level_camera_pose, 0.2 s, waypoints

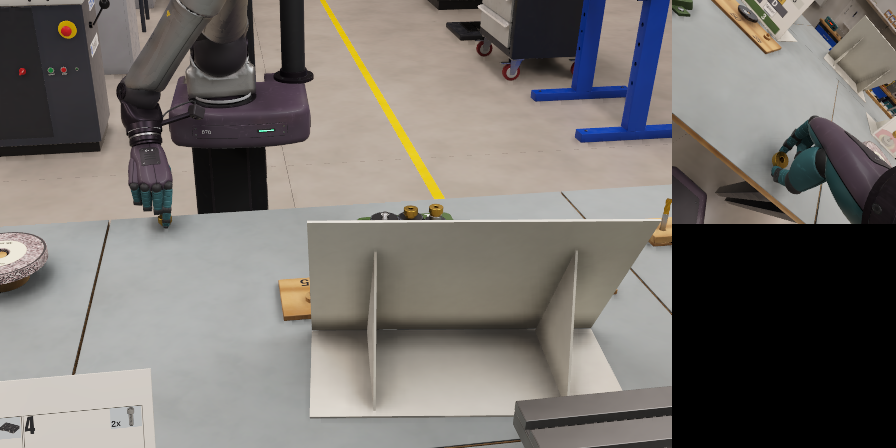R -319 679 1318, 0 100 0, 29 0 -96, 10, tips 15 29 124, 15 62 125, 7 44 65, -10 41 57, -21 41 52. Base. Camera 699, 0 47 88, 100 0 0
R420670579500600500529500404010t500500500i500500500m500500500r500500500l500500500 B500500500

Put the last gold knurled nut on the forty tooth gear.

R421661579500600500527500404000t501515496i502485495m500501499
